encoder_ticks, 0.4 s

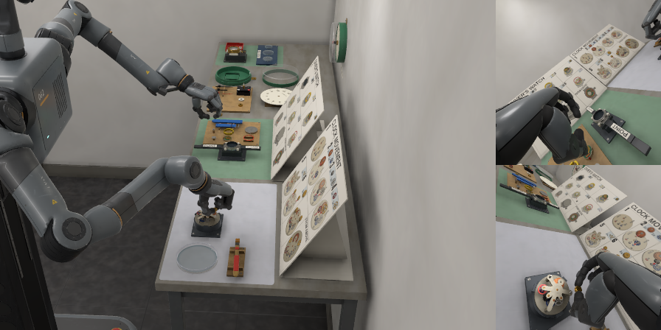R joints 34 39 -58 107 32 -57 30, 543 -13 68, 0 1 -100, 77 64 0, 1, tips 17 33 107, 25 56 109, 6 44 66, -13 41 58. L joints -31 90 -11 108 36 10 38, 490 450 114, 35 -13 -93, -87 31 -37, 9, tips 17 -28 107, 26 -64 109, 6 -43 74, -13 -40 66. Torso joints 761. Base. Camera 684 -1330 1092, -3 84 -55, 100 4 1
2438,2486,1393,3267,2410,1399,2388,1,17,33,107,25,56,109,6,44,66,-13,41,58,1698,3072,1928,3273,2456,2159,2484,9,17,-28,107,26,-64,109,6,-43,74,-13,-40,66,761,0,0,2048

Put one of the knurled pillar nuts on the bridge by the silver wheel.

2417,2480,1388,3257,2381,1432,2392,0,18,36,106,25,52,107,6,44,67,-13,41,58,1697,3072,1928,3273,2455,2159,2484,9,17,-28,107,25,-64,109,6,-44,74,-13,-40,66,761,0,0,2048
